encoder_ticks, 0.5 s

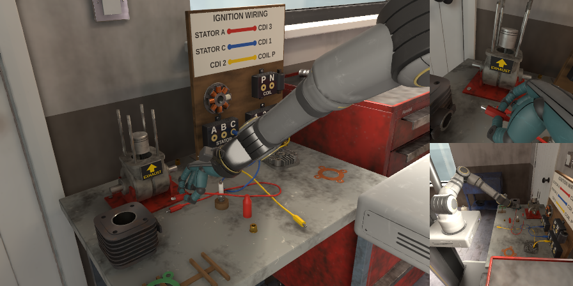R joints -91 66 -56 112 -31 -25 133, 461 338 61, 11 55 -83, 98 -19 0, 2, tips 15 28 90, 17 48 92, 6 38 53. Torso joints 586. Base. Camera -74 629 440, 75 -53 -39, -59 -81 -5
1014,2796,1411,3317,1691,1758,3564,2,15,28,90,17,48,92,6,38,53,586,0,0,2048

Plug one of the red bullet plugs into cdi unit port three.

960,2572,1240,3546,1522,1681,3500,0,17,42,84,19,35,85,6,38,53,586,0,0,2048
